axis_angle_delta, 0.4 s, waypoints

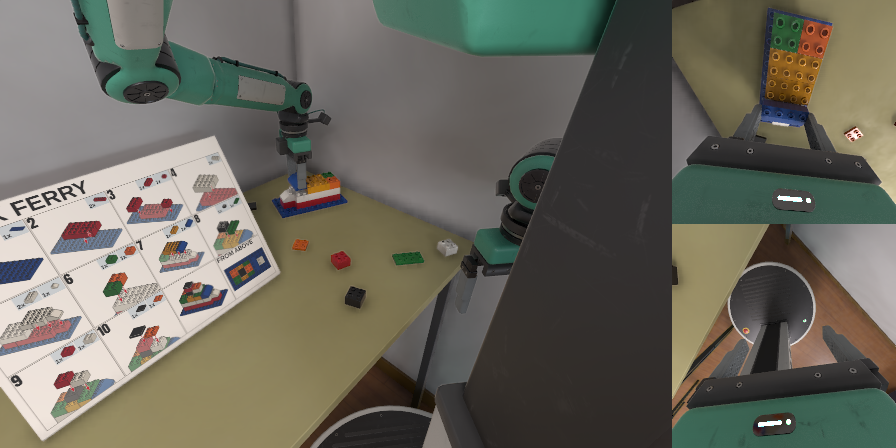R 124 -102 108, 0 0 -100, 0 -100 0, 110. L 619 190 82, 0 1 -100, -95 -32 0, 62. Base. Camera -204 190 491, 82 -11 -56, -12 -99 1

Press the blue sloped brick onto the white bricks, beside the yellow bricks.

right position: 0.0 0.0 0.0; rotation: -0.10 0.99 -0.01 0.1
left position: 0.1 -0.1 -1.1; gripper: 4.8
base: 0.0 0.0 0.0
